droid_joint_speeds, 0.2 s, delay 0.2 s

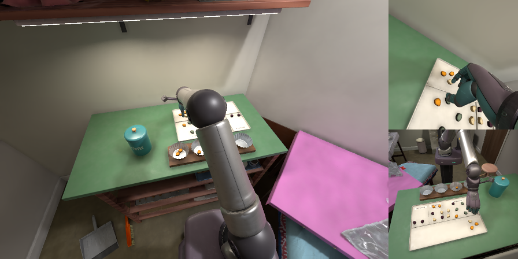R joints -24 48 -12 71 -3 27 21, 713 188 84, -2 1 -100, 100 0 -2, 17, tips 15 24 125, 15 69 125, 7 43 74, -10 41 66, -21 39 59. Torso joints 647. Base. Camera 22 151 691, 67 -3 -74, -5 -100 0

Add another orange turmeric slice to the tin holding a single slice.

[0.00, 0.22, -0.07, -0.30, 0.01, 0.17, 0.19, 0.82, 0.000, 0.000, 0.000, 0.000, 0.000, 0.000, 0.000, 0.000, 0.000, 0.000, 0.000, 0.000, 0.000, 0.000, 0.000, 0.000, 0.000, 0.000, 0.00]
